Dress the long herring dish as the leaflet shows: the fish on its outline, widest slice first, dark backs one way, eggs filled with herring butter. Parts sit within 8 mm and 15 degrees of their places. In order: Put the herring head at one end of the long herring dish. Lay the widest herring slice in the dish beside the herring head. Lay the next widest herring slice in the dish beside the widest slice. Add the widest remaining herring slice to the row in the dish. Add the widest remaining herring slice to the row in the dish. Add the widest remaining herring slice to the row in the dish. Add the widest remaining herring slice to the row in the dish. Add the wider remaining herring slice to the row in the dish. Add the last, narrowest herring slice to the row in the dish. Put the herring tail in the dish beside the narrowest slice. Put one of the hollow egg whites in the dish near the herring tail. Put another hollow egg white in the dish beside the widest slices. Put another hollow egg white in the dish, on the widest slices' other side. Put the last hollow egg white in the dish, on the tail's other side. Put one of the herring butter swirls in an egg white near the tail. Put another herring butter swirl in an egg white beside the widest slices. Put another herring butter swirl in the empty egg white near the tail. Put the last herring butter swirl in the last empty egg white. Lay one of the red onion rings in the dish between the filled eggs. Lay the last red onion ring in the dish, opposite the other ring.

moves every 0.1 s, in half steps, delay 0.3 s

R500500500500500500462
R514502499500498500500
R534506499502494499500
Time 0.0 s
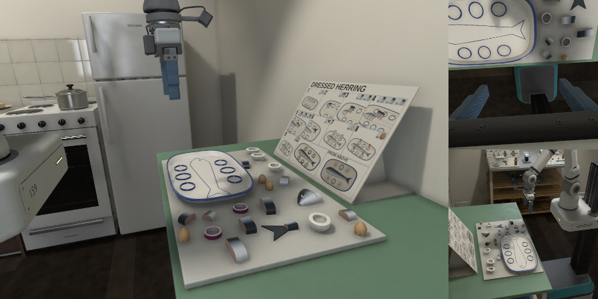C516 R469514401499600499530499405110e411393362

R562516498502490499500
R583528497502486499500
R598540496500484500500
R600548496499484498500
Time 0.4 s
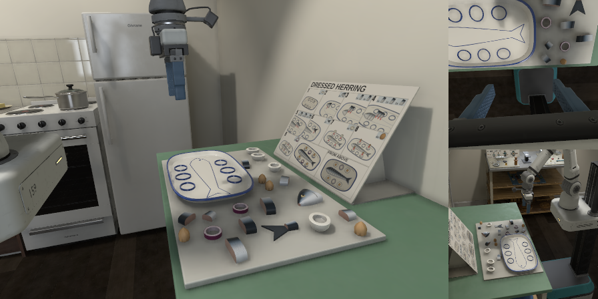C516 R475516401500600500533500406081e416394364

R600556496499484498500
R599562497499484498500
R600568496500484500500
R600574496502484499500
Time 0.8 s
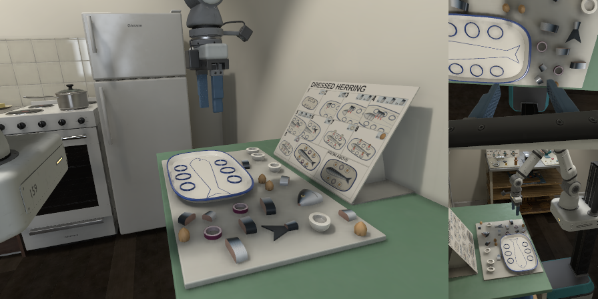C516 R493524400500600500542500409072e429399368

R600578496500484497500
R600582496500484497500
R602588498499484498500
R603592496499484498500
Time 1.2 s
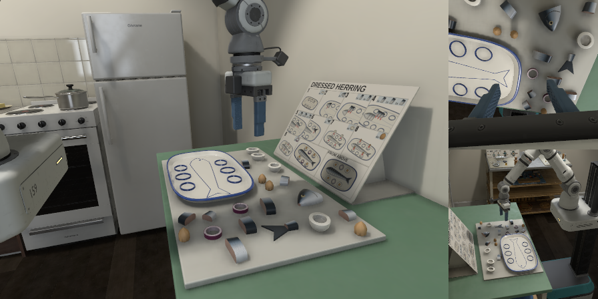C516 R515540399499600500554501416072e454415374

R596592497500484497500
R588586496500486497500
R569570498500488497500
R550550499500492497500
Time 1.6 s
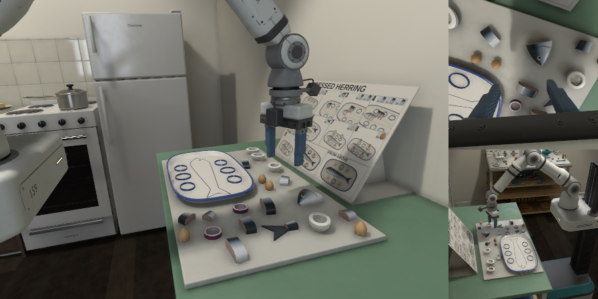C516 R535559398499600500563500422072e471435376

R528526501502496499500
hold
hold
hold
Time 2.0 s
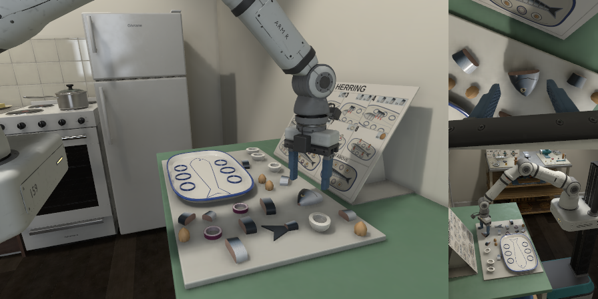C516 R546570398499600500567500426072e479449376

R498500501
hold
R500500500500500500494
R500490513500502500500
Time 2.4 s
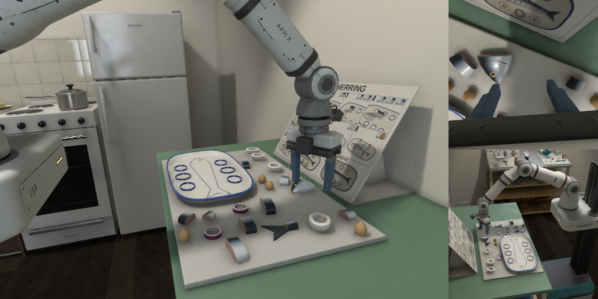C516 R546570398500600500567501426072e479449376

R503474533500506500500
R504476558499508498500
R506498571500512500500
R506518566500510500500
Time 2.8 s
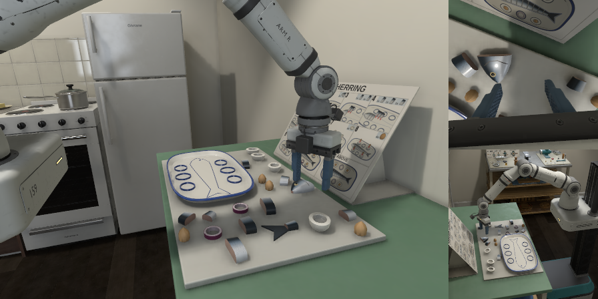C516 R547568401500600500566501425066e479448378

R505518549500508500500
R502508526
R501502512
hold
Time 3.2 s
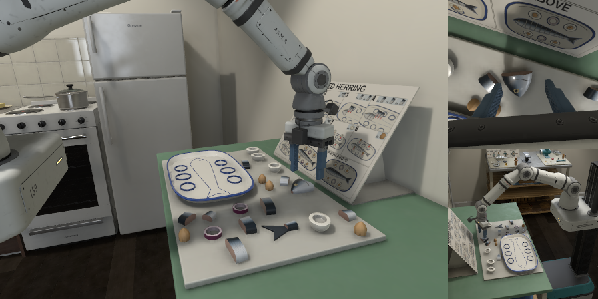C516 R548569412500600500561500421066e478452383

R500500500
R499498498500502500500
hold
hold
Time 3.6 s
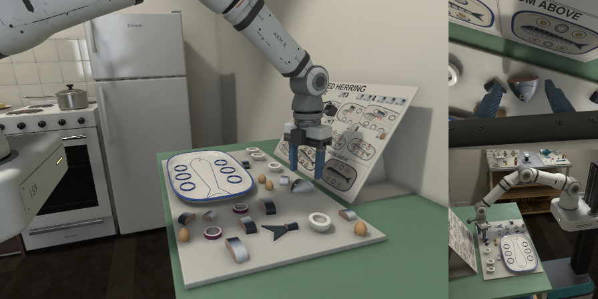C516 R548570415500600500561500420066e479454385

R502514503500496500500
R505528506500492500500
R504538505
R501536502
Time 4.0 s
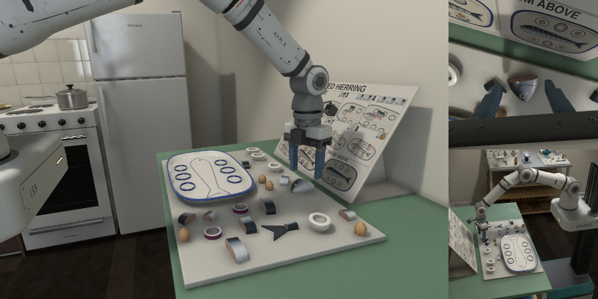C516 R548571415500600500560500420066e479455385

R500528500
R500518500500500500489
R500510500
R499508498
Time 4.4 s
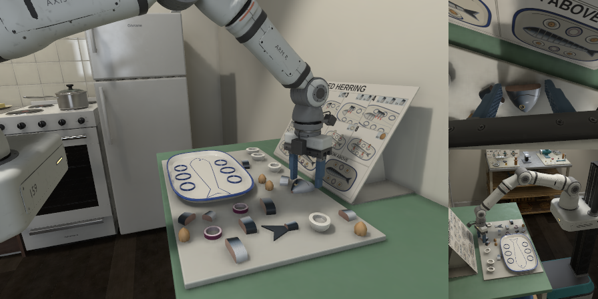C516 R548577415500600500563500422066e480460386

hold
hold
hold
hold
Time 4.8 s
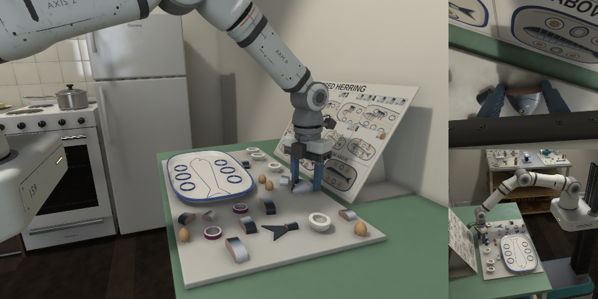C516 R548579415500600500563500422057e481462387

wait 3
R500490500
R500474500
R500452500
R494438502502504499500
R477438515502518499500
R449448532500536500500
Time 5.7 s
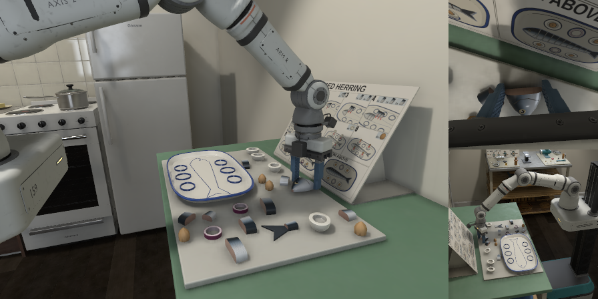C516 R549576415500600500563500422057e480459386

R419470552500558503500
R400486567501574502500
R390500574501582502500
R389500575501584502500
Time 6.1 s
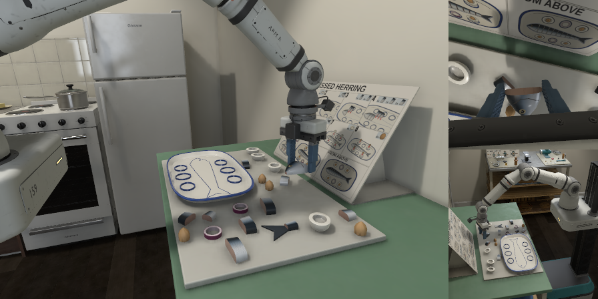C516 R542565420501600500548500413057e473447389

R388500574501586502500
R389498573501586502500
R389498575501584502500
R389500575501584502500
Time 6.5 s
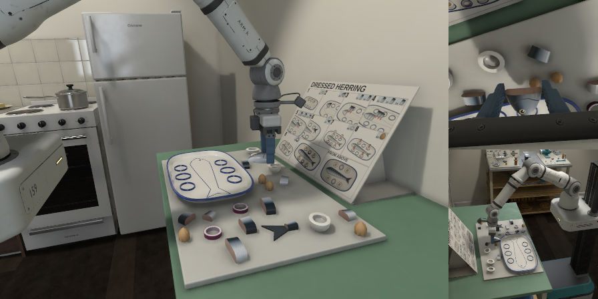C516 R520564434500600500493500400057e463438398

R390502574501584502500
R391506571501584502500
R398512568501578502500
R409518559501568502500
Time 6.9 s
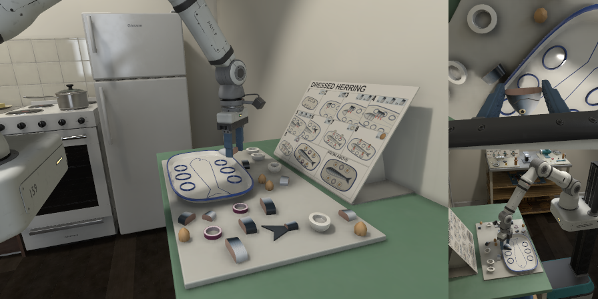C516 R501564448501600500445500417057e454435405

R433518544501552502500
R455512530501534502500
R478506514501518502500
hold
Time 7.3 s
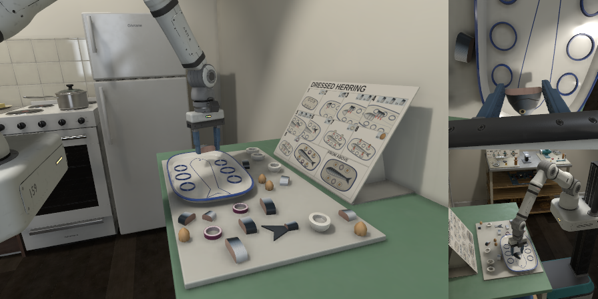C516 R478567462501600500408500461057e442435416

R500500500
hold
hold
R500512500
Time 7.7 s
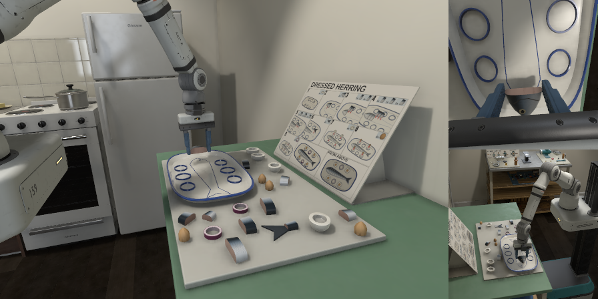C516 R474568465500600500404500473057e440435417

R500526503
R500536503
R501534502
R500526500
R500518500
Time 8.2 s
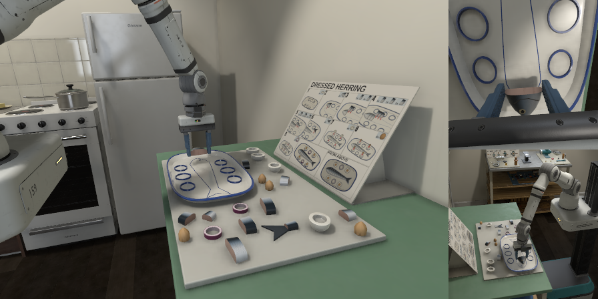C516 R474572465500600500404500472057e441438419

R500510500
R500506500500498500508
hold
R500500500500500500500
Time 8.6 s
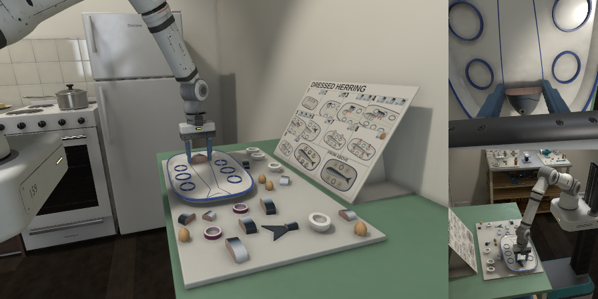C516 R474577466500600500404500472057e443441420

hold
hold
hold
R499490498
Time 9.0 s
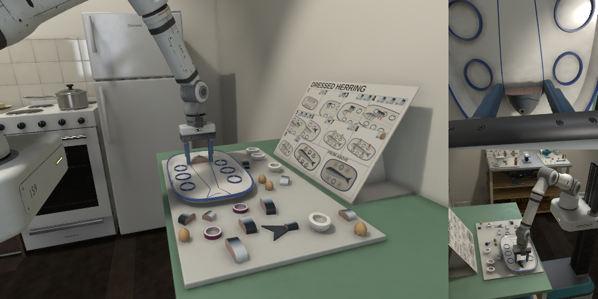C516 R474577466500600500404500472065e443442421

R499478498
R499462498
R502454496500498500505
R515448476500486500500
R528450448500472500500
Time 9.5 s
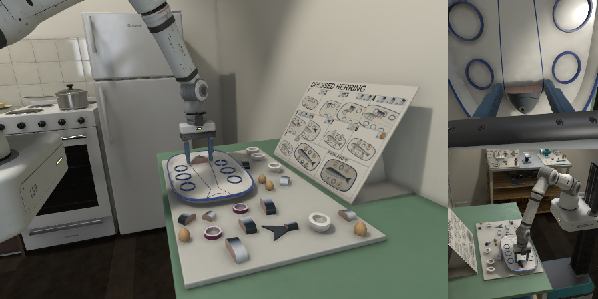C516 R474575465500600500404500472065e442440420

R547466416500458500500
R559486396500446500500
R566500386499440498500
R567502383499438498500
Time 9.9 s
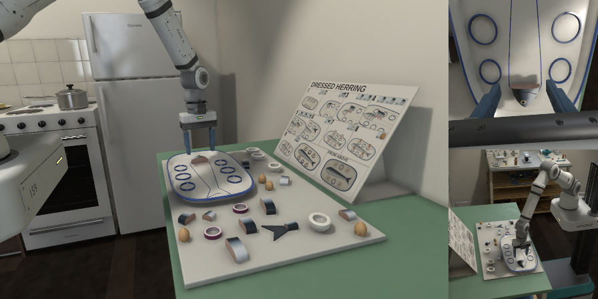C516 R478564459500600500408500460070e443430411

R565500384499438498500
R565500384497438500500
R566500386497440500500
R566500386499440498500
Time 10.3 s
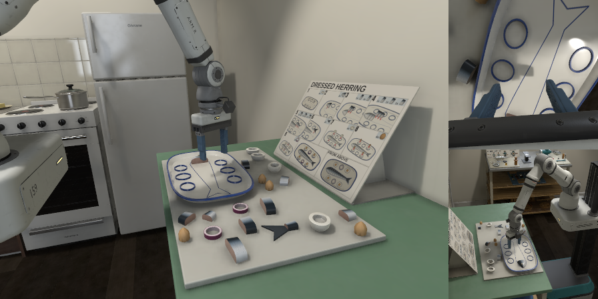C516 R491564436500600501433501426070e452427399

R565504384499438498500
R566510386499438498500
R562522394499444498500
R555532407499450498500
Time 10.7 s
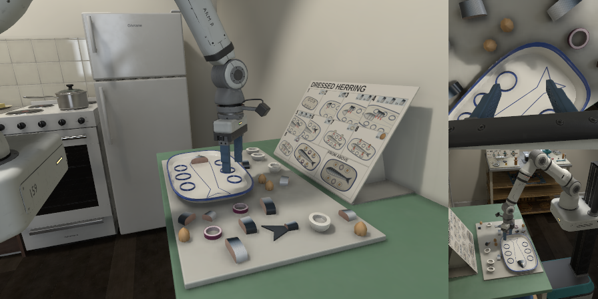C516 R503564416500600501464500407070e458426389

R539532430497462500500
R526522455497474500500
R511512479
R504504492499496498500
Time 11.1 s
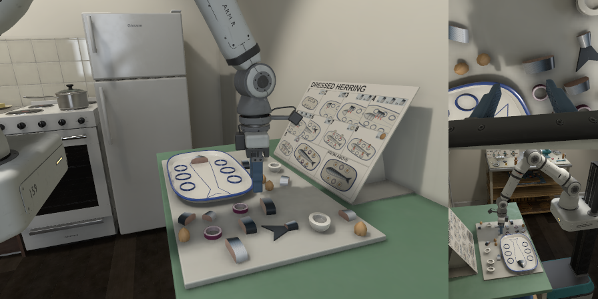C516 R516569392500600501507501400070e469431374

R500500500
hold
hold
hold
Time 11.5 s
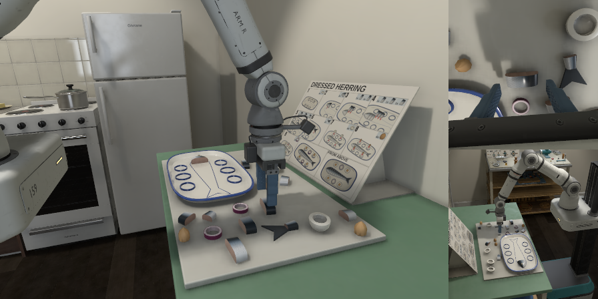C516 R519571388500600500515500401070e471433373

R500510503
R500522503500502500500
R500534503
R501536502500500500481
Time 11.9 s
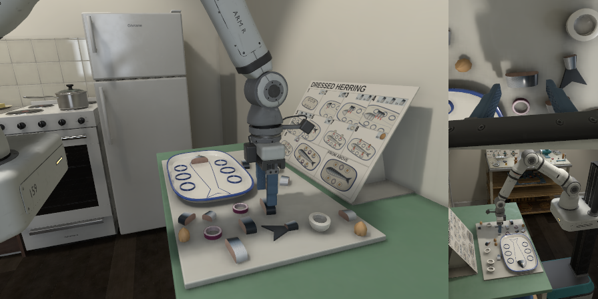C516 R519571388500600500515500401070e470432373

R500528500
R500514500
R500504500
hold
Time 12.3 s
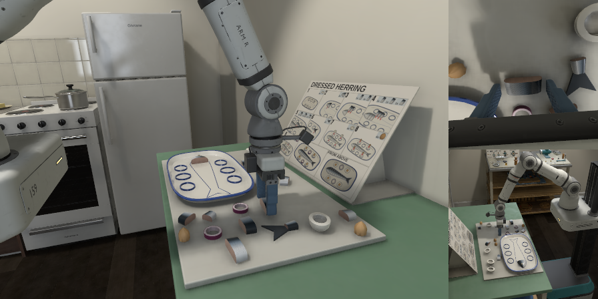C516 R519578389500600500514500401069e474438375

hold
hold
hold
hold
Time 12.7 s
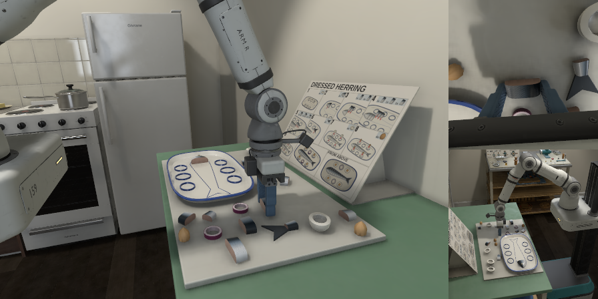C516 R519579389500600500514500401052e474438375

hold
R499488498
R499474498
R499456498
R495446504500498500500
R485442524500486500500
R472446549500468500500
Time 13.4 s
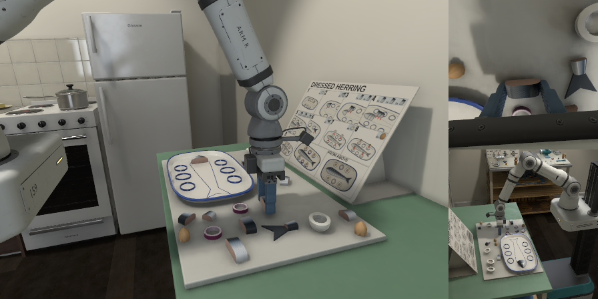C516 R519577389500600500514500401051e473436374

R454464578500448500500
R440482596500434500500
R436496607500428500500
R436498607500428500500
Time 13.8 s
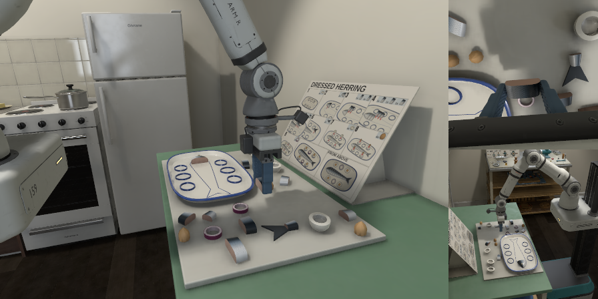C516 R515565395500600500529500404051e464427378

R436500607500428500500
R436498607500428500500
R436500607500428500500
R436500607501428502500
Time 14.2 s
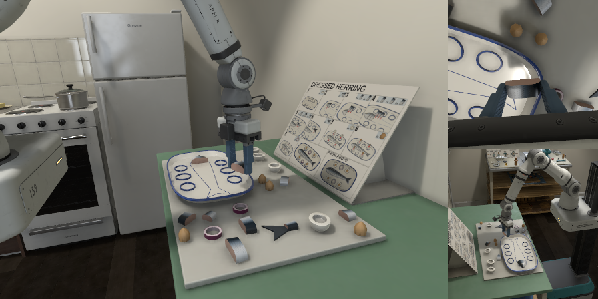C516 R502564416500600500571500430051e457426391

R436502607501428502500
R436506607500428500500
R440516599500432500500
R447522589500440500500
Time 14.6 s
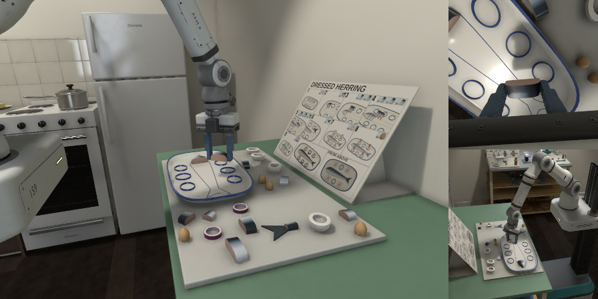C516 R491564435500600500595500468051e451427400

R462520565503456500500
R474514542503472500500
R489508519
R498502507500496500500
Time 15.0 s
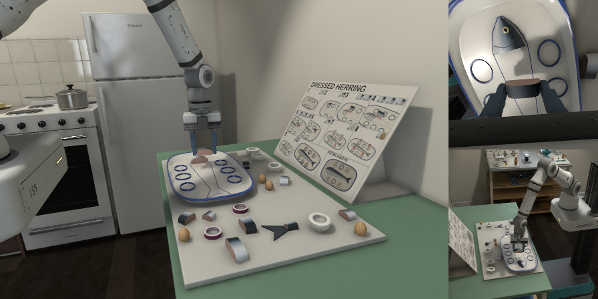C516 R478567457500600499598500519051e442433414

hold
hold
hold
R499512498
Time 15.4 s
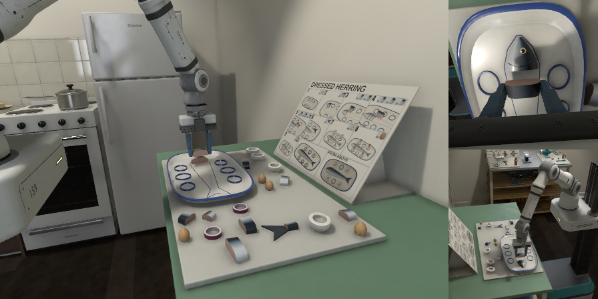C516 R476569461500600500596500528051e442434416

R499526498
R499534498
R498534501
R498526504
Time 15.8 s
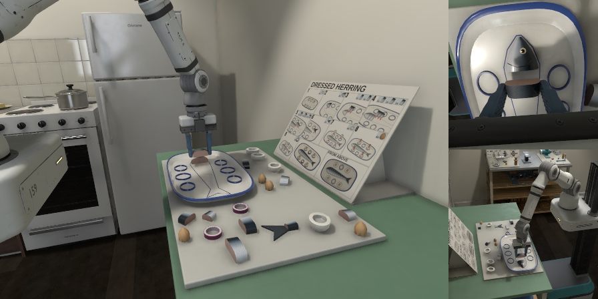C516 R475570461500600500596500527051e442435416

R498516507
R499508506
R500504503500500500514
hold
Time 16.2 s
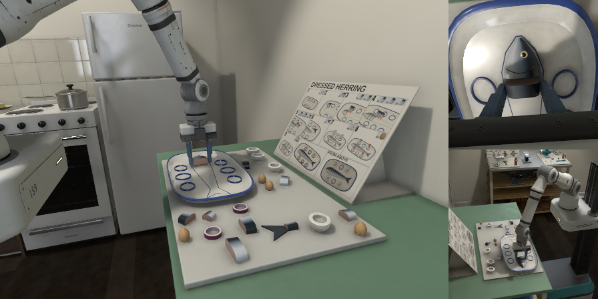C516 R475576462500600500596500527051e444440419

hold
hold
R500500500
hold
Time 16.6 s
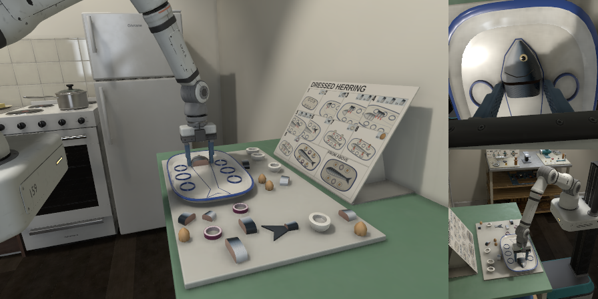C516 R475577462500600500596500527065e444440419

hold
R499490498
R499478498
R500462500
R502454496500502500500
R506448472500512500500
R513450442500522500500
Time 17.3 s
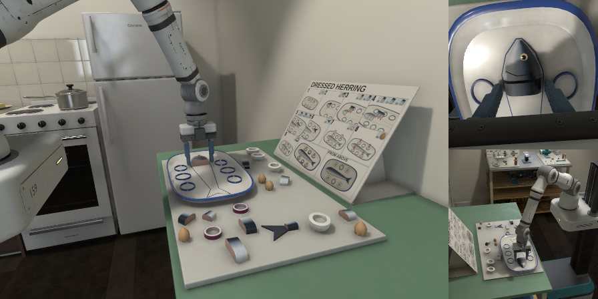C516 R475574462500600500596500527065e443438418

R521466409500534500500
R526488386500544500500
R529500374500550500500
R531502373500550500500
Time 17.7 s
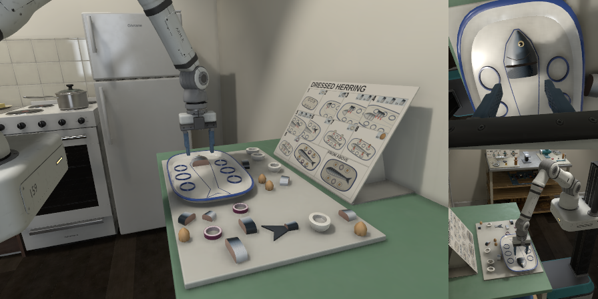C516 R476565457500600500598500520065e442431412

R529500374500548500500
R529500374498548501500
R528500372498550501500
R531500373498550501500
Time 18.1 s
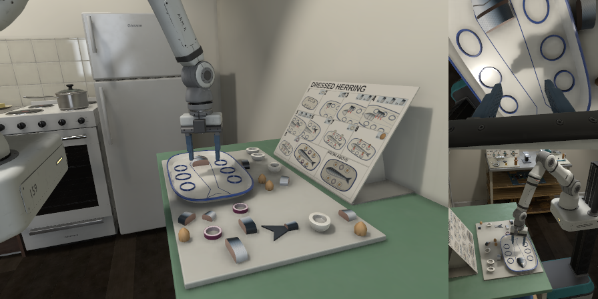C516 R483564430500600501599500483065e449422396

R531500373500548500500
R531500373500548500500
R529500374499550498500
R529502374497550500500
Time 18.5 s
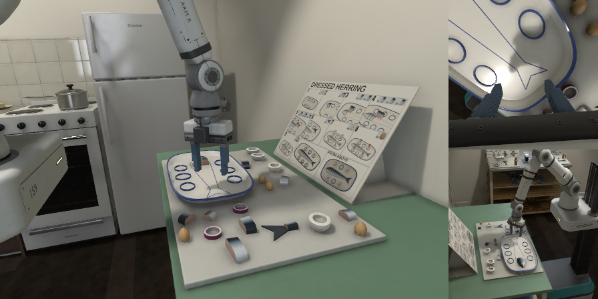C516 R489564404499600501587501451065e455419382

R529506374498548501500
R529510374498548501500
R528522382499546498500
R526532396499540498500
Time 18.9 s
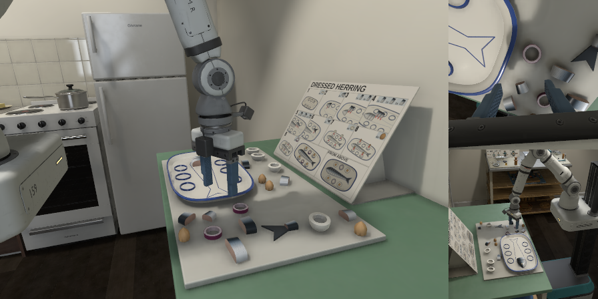C516 R494564382500600501568500427065e459418370

R520532424498530501500
R514524449498520501500
R506512475
hold
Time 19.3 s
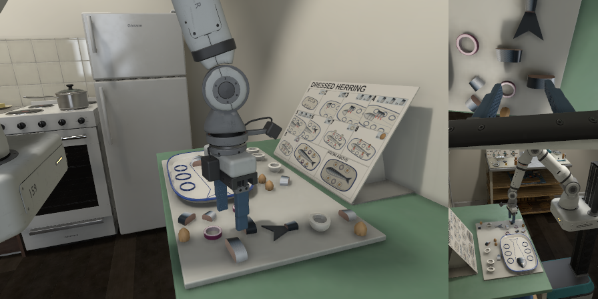C516 R500569356500600501539501408065e466423352

R500500500499500498500
hold
hold
hold
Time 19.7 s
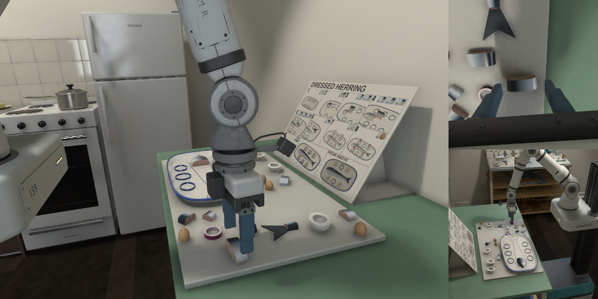C516 R501571351500600500533500406065e468424350

R502510503
R502520506
R501532504
R500536500500500500483
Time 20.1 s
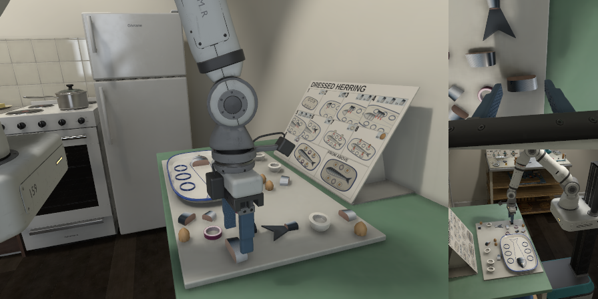C516 R501571351500600500533500406065e468424350

R502528499
R500514500
R500504500
hold
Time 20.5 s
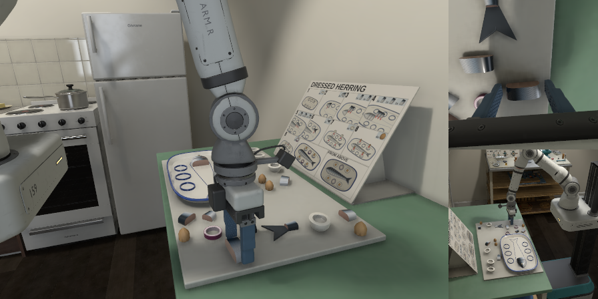C516 R501578352500600500533500406061e471429351

hold
hold
hold
hold
hold
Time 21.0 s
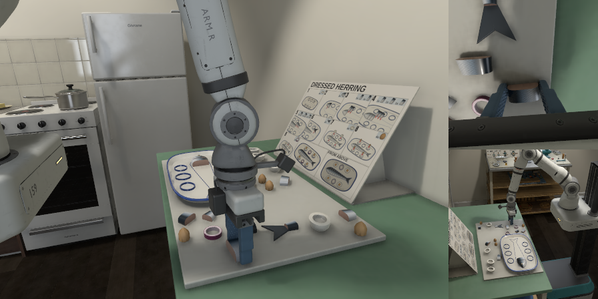C516 R501579352500600500533500406049e472430351

R500490500
R500476500
R500458500
R496446505500502500500
R492442529500514500500
R485446559501528502500
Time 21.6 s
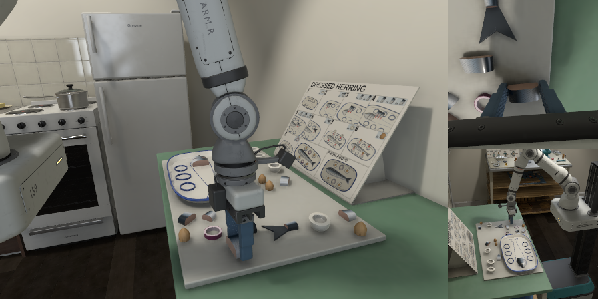C516 R502576352500600500533500406049e471428351

R478464595501542502500
R470484619501554502500
R468496633500560500500
R468498636502560499500
